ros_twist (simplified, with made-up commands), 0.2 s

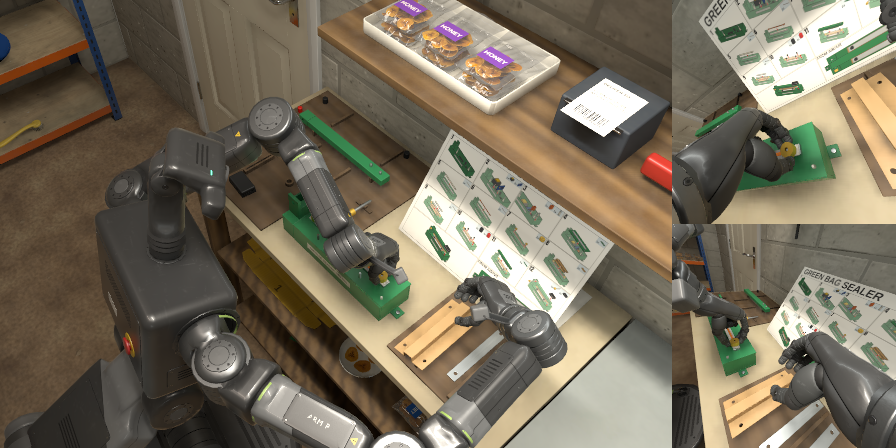R 522 -303 950, -28 44 -86, 64 75 17, 35, tips 15 22 124, 21 72 125, 4 72 125, -12 73 122, -28 74 109. L 459 -124 885, 0 0 -100, -91 -41 0, 17, tips 14 -31 124, 24 -62 125, 6 -62 124, -10 -40 63, -21 -39 57. Base. Camera -15 -746 2000, 32 55 -77, 86 -51 0

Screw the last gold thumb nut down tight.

right_twist: {linear: {x: 0.000, y: 0.000, z: 0.000}, angular: {x: 0.00, y: 0.00, z: 0.00}}
right_gripper: {position: 0.035}
right_thumb: {thumb_x: 0.000, thumb_y: 0.000, thumb_z: 0.000}
right_index: {index_x: 0.000, index_y: 0.000, index_z: 0.000}
right_middle: {middle_x: 0.000, middle_y: 0.000, middle_z: 0.000}
right_ring: {ring_x: 0.000, ring_y: 0.000, ring_z: 0.000}
right_little: {little_x: 0.000, little_y: 0.000, little_z: 0.000}
left_twist: {linear: {x: 0.001, y: 0.002, z: 0.001}, angular: {x: 0.02, y: 0.02, z: -0.09}}
left_gripper: {position: 0.002}
left_thumb: {thumb_x: 0.000, thumb_y: 0.000, thumb_z: 0.000}
left_index: {index_x: 0.000, index_y: 0.009, index_z: 0.001}
left_middle: {middle_x: 0.000, middle_y: 0.000, middle_z: 0.000}
left_ring: {ring_x: 0.000, ring_y: 0.000, ring_z: -0.011}
left_little: {little_x: 0.003, little_y: 0.000, little_z: -0.009}
cmd_vel: {linear: {x: 0.000, y: 0.000}, angular: {z: 0.00}}
